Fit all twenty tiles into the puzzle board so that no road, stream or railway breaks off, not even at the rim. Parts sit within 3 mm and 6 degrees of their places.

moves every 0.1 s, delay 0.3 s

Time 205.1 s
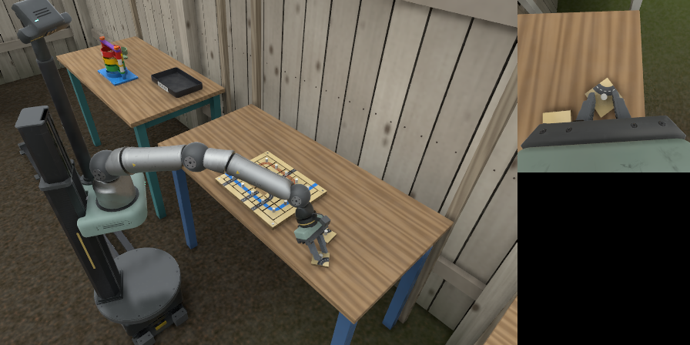C540 R552753440536587465431500428031e447686491

R500500500500500500469
hold
R500500500
hold
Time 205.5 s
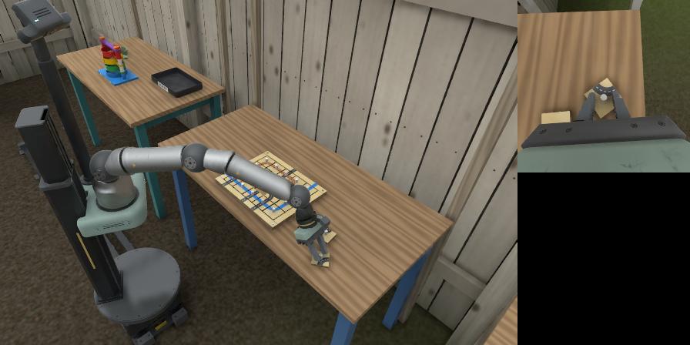C540 R552753440536587465431500428030e447686491

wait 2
R500493500
R500486501
R498477504
R495474509500502500500
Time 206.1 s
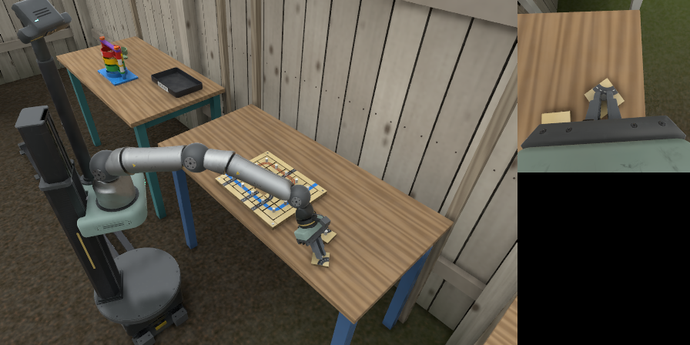C540 R552753440536587465431500428010e447686491

R488474521500505500500
R481479534500508501500
R476487545500510501500e487462544
R473496551500511501500e486468549
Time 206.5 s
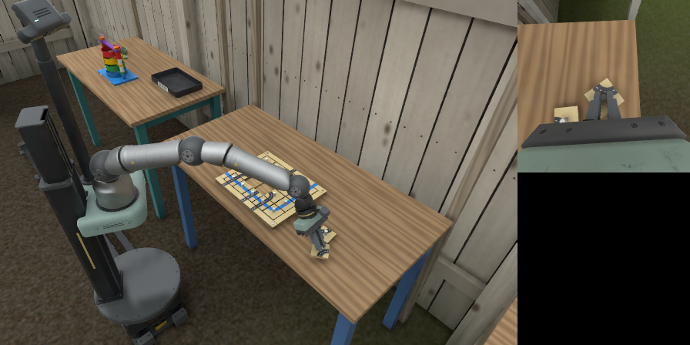C540 R550743443536586465429500430010e445680492

R470499553500512501500e485473549
R470499553500512500500
R470500555500512500500
R470501556500512501500
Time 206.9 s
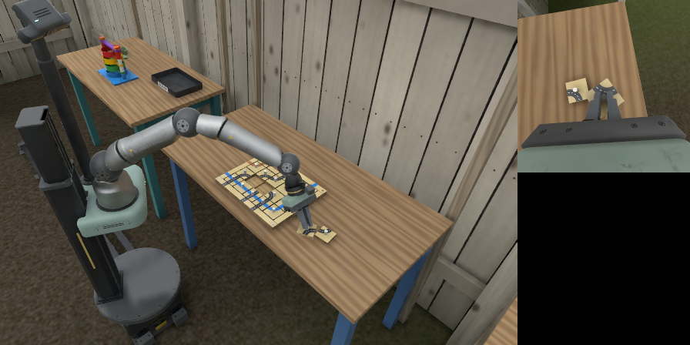C540 R539739463530587460419500441010e440664510

R469501555500512501500
R469500556500512501500
R469500556500512501500e480495540
R470500556500512501500
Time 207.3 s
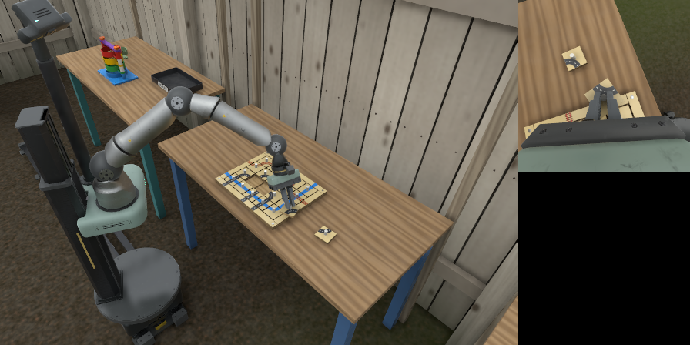C540 R526738487522587455410501456010e432655529

R472501554500511501500
R474503548500510501500
R480508536500507501500
R487512525500505500500
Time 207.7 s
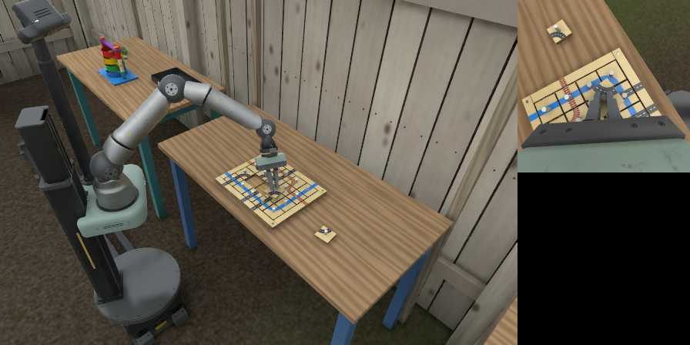C540 R512738511514587452404500473010e423652546

R493514514500503500500
R497515506
R500511501
R500506500
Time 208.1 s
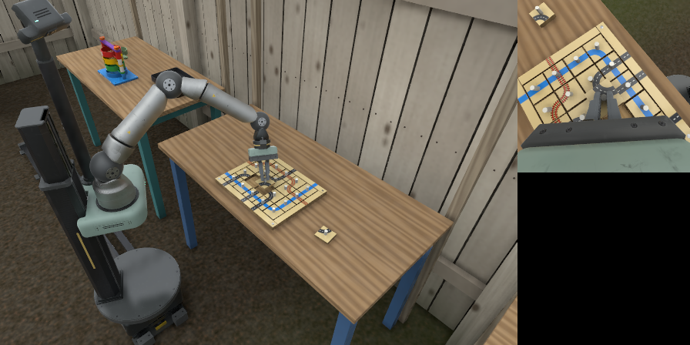C540 R505742526509587451401500483010e418652555

R500503500
hold
hold
hold
